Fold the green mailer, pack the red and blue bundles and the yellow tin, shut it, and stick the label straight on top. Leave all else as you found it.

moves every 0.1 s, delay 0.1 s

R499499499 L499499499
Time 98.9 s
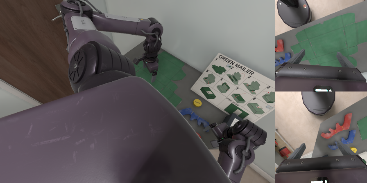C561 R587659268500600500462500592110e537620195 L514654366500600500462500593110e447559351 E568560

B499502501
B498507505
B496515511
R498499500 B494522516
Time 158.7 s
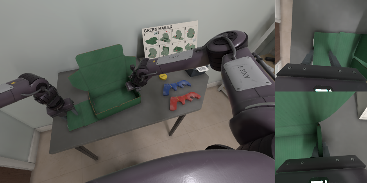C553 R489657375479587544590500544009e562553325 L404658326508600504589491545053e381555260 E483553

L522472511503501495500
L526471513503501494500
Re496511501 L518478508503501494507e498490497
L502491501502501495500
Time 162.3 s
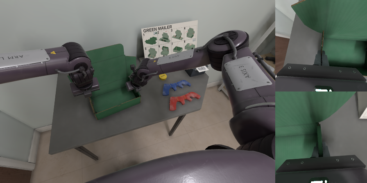C553 R488658375477587543590502544009e562553324 L434629340476594524589512544002e401536278 E483553

L501499501
L500500501500500500500
hold
hold
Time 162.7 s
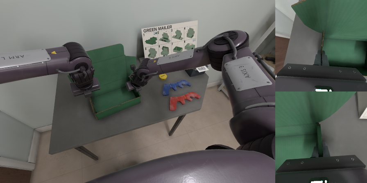C553 R488658375477587543590502544009e562553325 L434629340475594524589512544002e401536278 E483553

hold
L501500501500500499528
hold
hold
hold
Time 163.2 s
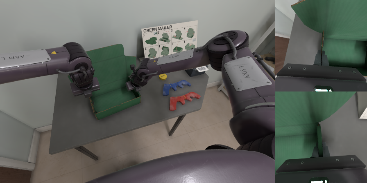C553 R488658375477587543590502544009e562553325 L434629340476594524589512544002e401536278 E483553

hold
L499501500500500500500
L501501501500500500506
L515506510501500499500
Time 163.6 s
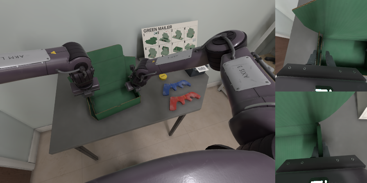C553 R488658375479588543590500544009e561553325 L434629340476594524589511544036e401536278 E483553

L531513521
L534517522501501498500
L529518516502501496500
L520519510503502495500
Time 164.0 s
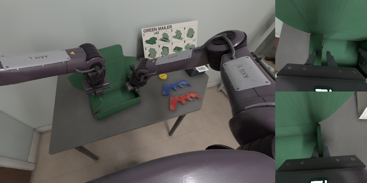C553 R487658374479588543590500544009e561553325 L446635348479594526590507544037e411542285 E483553

L514521506502502495494
L508522504501501498500
L501522503501499502476
L494521502502498505500
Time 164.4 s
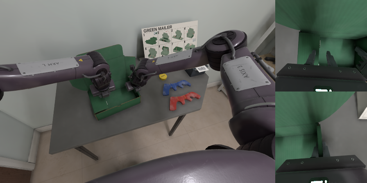C553 R488658375479588543590500544009e561553325 L450644350481594529590505543034e414547287 E483553

L488521501503498507466
L484520500505498509500
L483518500507497510500
L483514500507497509500e508506503
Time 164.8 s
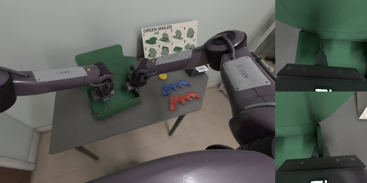C553 R488658375479588543590500544009e561553325 L444653350468588534587513547000e417552288 E483553

L483510501507498508500
L482507501507498507500
L481505499506499504500
L480503495505500502500
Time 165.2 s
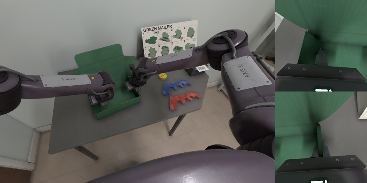C553 R487657375479588543590500544009e561553325 L438655350460582541585516551000e418552288 E483553

L480502493503500502500
L479500493
L479499493
L481499494
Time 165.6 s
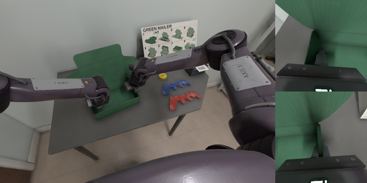C554 R486657373478588543590501544009e560553324 L433655347460580544585514551000e412551286 E483553

L484500495
L486505496500499504500
L487510497500498505500
L489514498500498505500e502518500
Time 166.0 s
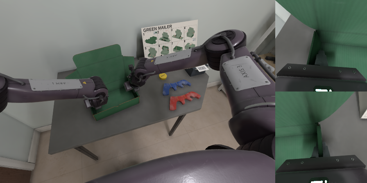C553 R486657374478588543590501544009e560553325 L432656347459580543584515552000e412552286 E483553

L490521498500498504500e503523499
L491522498500499503500e504517500
Le500511499
hold
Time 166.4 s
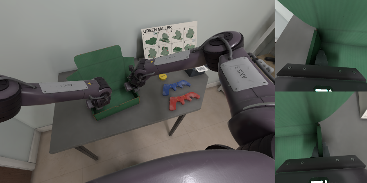C553 R486658375479588543590501543009e559554326 L430659348454579540582521553000e414558288 E483553

hold
R507515500502501500521 L499508499503500498500
R504510500 L504500498504501495500
R502506500 L508492498502503492500
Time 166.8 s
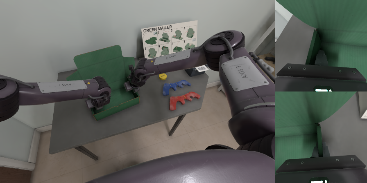C554 R486657374479588543590501544009e560553325 L432658346457580541583518553000e413557286 E483553

R501498499 L511481497499504490500
R502479494498501499500 L512464492496505487500
R505458488495500497540 L511451486493506486540
R508451483493502497540 L504448483492512487500
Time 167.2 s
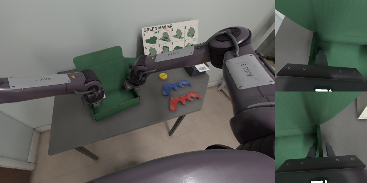C554 R488648370481590539590500543044e563547322 L436644342475589537589506546000e401546277 E483553

R513458480491508498540e508476497 L495451483493520488500e460471464
R520472479491520501529 L485454486494530489500
R525485478491532503500 L478457489494537491500
R530493479490538503500 L475459490495539492500
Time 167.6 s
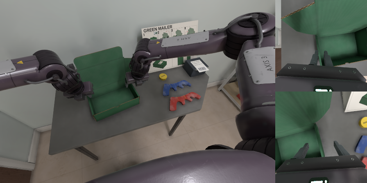C554 R496636362490594531599506516087e569542321 L431625337504595532600494506033e384536260 E483553

R534496480491539503500 L475459492496539492500
R542499483492536503500 L475464498497539492500
R549501487493532503500e529502489 L475470507498538493500e507485504
R554505492493530503500e534502485 L476479520503536495500
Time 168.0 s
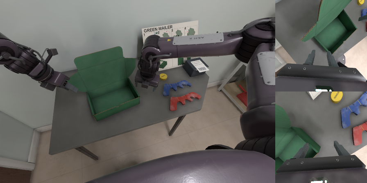C554 R511635356499597523594509467087e577543319 L421610335527594520589483457040e379532251 E483553

R557507495493529503500 L477486531509535496500
R558508496493528503500 L476493538511534496500
R557507496493528503500 L478496539511530496500
R558507496493528502500 L487497524508519498500
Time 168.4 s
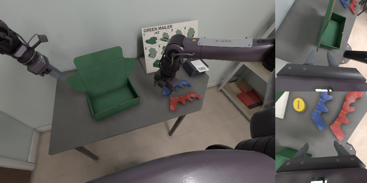C554 R538638353502599511566507425087e596546308 L409605352544589512549487414040e391528266 E483553

R558507495494528502500 L496498507
R557506495494528503500
R552505495494526503500
R532504497496516501500 L499500498
